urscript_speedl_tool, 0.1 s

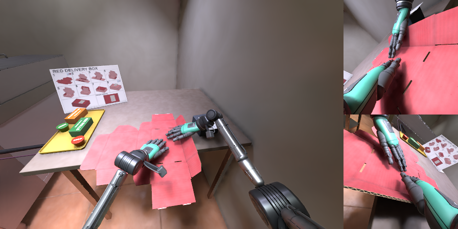R 86 481 435, -6 100 2, -98 -6 21, 28, tips 56 104 74, 26 141 100, 5 154 101, -17 145 98, -40 123 85. L -64 496 329, 5 98 17, -33 17 -93, 30, tips 56 -104 74, 26 -144 97, 4 -154 101, -18 -145 97, -40 -123 85. Base. Head -10 26. Camera 1286, 2 56 83, 100 -3 0

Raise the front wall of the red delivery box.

speedl(in_tool([0.001, -0.002, 0.037, 0.00, 0.00, 0.00]), a=5) # right
rq_move(179) # right
set_thumb([-0.015, 0.008, 0.000]) # right
set_index([0.000, 0.000, 0.000]) # right
set_middle([0.000, 0.000, 0.000]) # right
set_ring([0.000, 0.000, 0.000]) # right
set_little([0.000, 0.000, 0.000]) # right
speedl(in_tool([0.000, 0.000, 0.000, 0.00, 0.00, 0.00]), a=5) # left
rq_move(215) # left
set_thumb([0.000, 0.000, 0.000]) # left
set_index([0.005, -0.001, -0.011]) # left
set_middle([0.000, 0.000, 0.000]) # left
set_ring([0.000, 0.000, 0.000]) # left
set_little([0.000, 0.000, 0.000]) # left
set_base([0.000, 0.000, 0.00])
set_head([0.00, 0.00])
